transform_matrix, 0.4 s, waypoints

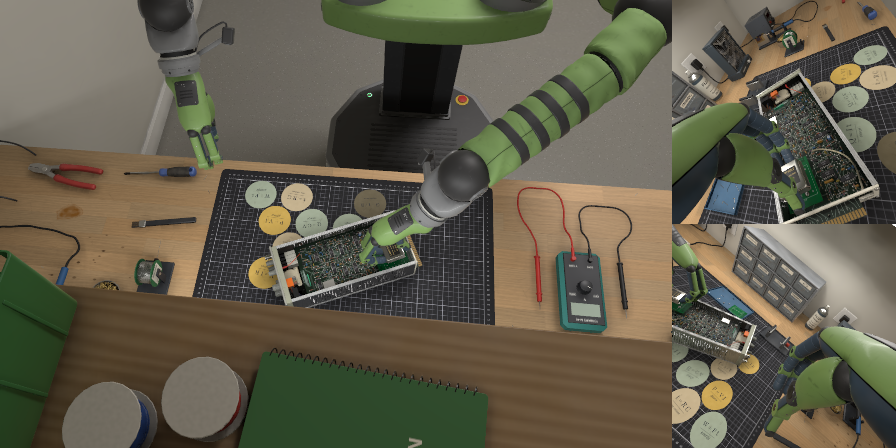R 610 -395 225, 0 0 -100, 98 22 0, 32, tips 15 17 147, 23 65 144, 6 65 143. L 726 -54 87, -2 4 -100, -45 89 5, 36, tips 15 -15 147, 24 -66 144, 6 -67 144. Camera 1134 -72 1027, -43 -9 -90, -11 99 -5
right matrix: -0.219 0.976 0.002 0.610 0.976 0.219 -0.002 -0.395 -0.003 0.002 -1.000 0.225; gripper: 0.032; thumb: 0.015 0.017 0.147; index: 0.023 0.065 0.144; middle: 0.006 0.065 0.143
left matrix: -0.893 -0.450 -0.016 0.726 -0.450 0.892 0.043 -0.054 -0.005 0.046 -0.999 0.087; gripper: 0.036; thumb: 0.015 -0.015 0.147; index: 0.024 -0.066 0.144; middle: 0.006 -0.067 0.144

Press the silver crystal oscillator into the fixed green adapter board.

right matrix: -0.219 0.976 0.003 0.611 0.976 0.219 -0.002 -0.394 -0.003 0.002 -1.000 0.225; gripper: 0.034; middle: 0.007 0.065 0.143
left matrix: -0.893 -0.451 -0.018 0.726 -0.451 0.892 0.042 -0.054 -0.002 0.046 -0.999 0.080; gripper: 0.021; thumb: 0.019 -0.050 0.146; index: 0.021 -0.044 0.136; middle: 0.006 -0.054 0.140
